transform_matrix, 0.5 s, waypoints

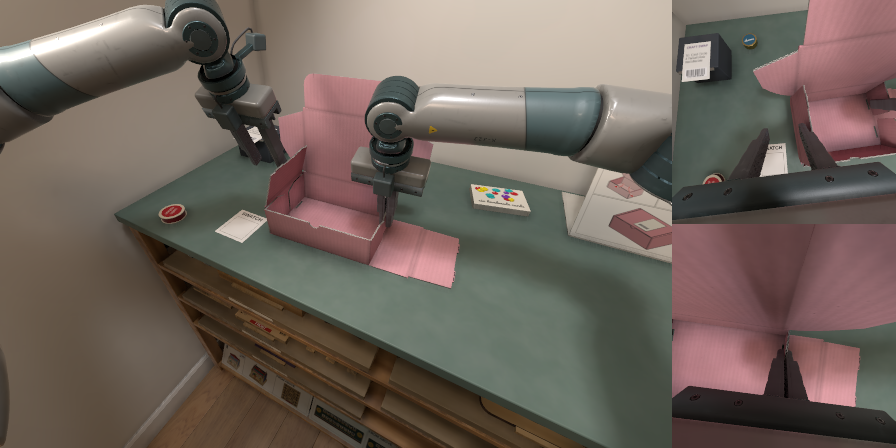R 623 13 35, 25 -5 -97, -20 -98 0, 2. L 633 269 141, 37 -8 -93, -21 -98 0, 55. Base. Head 12 40. Camera 137 19 424, 75 16 -65, 21 -98 0
right matrix: 0.946 -0.205 0.250 0.623 -0.198 -0.979 -0.052 0.013 0.255 -0.001 -0.967 0.035; gripper: 0.002
left matrix: 0.905 -0.212 0.369 0.633 -0.196 -0.977 -0.079 0.269 0.377 -0.001 -0.926 0.141; gripper: 0.055
base: 0.000 0.000 0.000
head: 0.211 0.700

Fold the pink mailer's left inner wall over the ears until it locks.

right matrix: 0.950 -0.202 0.238 0.624 -0.196 -0.979 -0.050 0.013 0.243 0.001 -0.970 0.029; gripper: 0.000
left matrix: 0.905 -0.214 0.367 0.625 -0.196 -0.977 -0.085 0.230 0.377 0.005 -0.926 0.111
